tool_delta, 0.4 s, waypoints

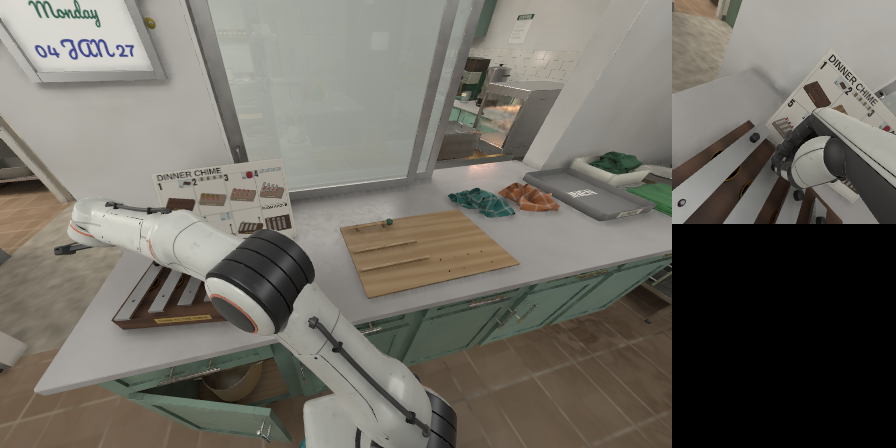R -503 533 474, 6 100 4, -31 -2 95, 0, tips 21 62 176, 34 73 178, 8 72 176, -14 58 90, -30 56 81. Base. Camera 1563, 0 63 77, 100 0 0

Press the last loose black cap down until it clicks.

R499497521501500500500t504536483i495482492m499487493r500501494l500502495 B500500500
